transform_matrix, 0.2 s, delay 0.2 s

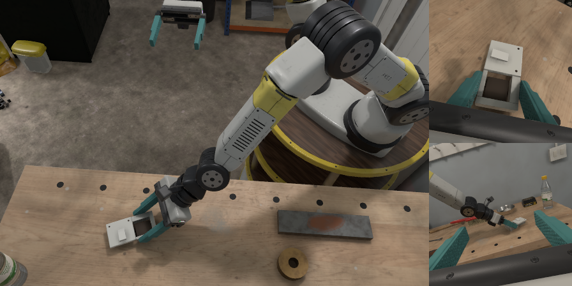R 433 -353 247, 75 66 -7, 66 -75 -5, 110. L 769 -75 31, 66 -27 -70, -38 -92 0, 61. Camera 845 248 846, -39 -40 -83, -75 66 3
right matrix: 0.086 0.656 0.750 0.433 0.009 -0.753 0.658 -0.353 0.996 -0.050 -0.071 0.247; gripper: 0.110
left matrix: 0.649 -0.381 0.659 0.769 -0.270 -0.925 -0.269 -0.075 0.712 -0.004 -0.703 0.031; gripper: 0.061

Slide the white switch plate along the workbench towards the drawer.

right matrix: 0.085 0.657 0.749 0.433 0.010 -0.753 0.658 -0.353 0.996 -0.049 -0.070 0.247
left matrix: 0.645 -0.381 0.662 0.826 -0.269 -0.925 -0.270 -0.148 0.715 -0.004 -0.699 0.031; gripper: 0.051
